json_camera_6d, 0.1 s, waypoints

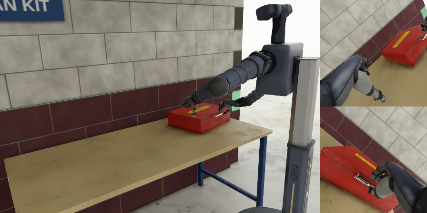R 471 37 1962, -36 73 59, -62 -65 43, 22, tips 14 29 124, 21 65 125, 4 65 125, -12 66 122, -28 68 109. L 189 23 1623, -9 77 63, 29 63 -72, 72, tips 15 12 123, 15 -105 124, 7 -44 74, -10 -40 67, -21 -39 60. Base. Camera 697, -4 -97 -25
{"right": {"position": [0.471, 0.037, 1.962], "rotation": [-0.693, 0.212, -0.689, -0.625, -0.653, 0.427], "gripper": 0.022, "thumb": [0.014, 0.029, 0.124], "index": [0.021, 0.065, 0.125], "middle": [0.004, 0.065, 0.125], "ring": [-0.012, 0.066, 0.122], "little": [-0.028, 0.068, 0.109]}, "left": {"position": [0.189, 0.023, 1.623], "rotation": [0.954, -0.116, 0.277, 0.286, 0.629, -0.723], "gripper": 0.072, "thumb": [0.015, 0.012, 0.123], "index": [0.015, -0.105, 0.124], "middle": [0.007, -0.044, 0.074], "ring": [-0.010, -0.040, 0.067], "little": [-0.021, -0.039, 0.060]}, "base": [0.000, 0.000, 0.000]}

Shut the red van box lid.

{"right": {"position": [0.485, 0.015, 1.944], "rotation": [-0.693, 0.212, -0.689, -0.625, -0.653, 0.428], "gripper": 0.059, "thumb": [0.015, 0.007, 0.124], "index": [0.021, 0.087, 0.125], "middle": [0.004, 0.083, 0.125], "ring": [-0.012, 0.088, 0.122], "little": [-0.029, 0.089, 0.109]}, "left": {"position": [0.189, 0.023, 1.623], "rotation": [0.957, -0.113, 0.265, 0.276, 0.631, -0.725], "gripper": 0.072, "thumb": [0.015, 0.012, 0.123], "index": [0.015, -0.105, 0.124], "middle": [0.007, -0.044, 0.074], "ring": [-0.010, -0.040, 0.066], "little": [-0.021, -0.039, 0.060]}, "base": [0.000, 0.000, -0.001]}
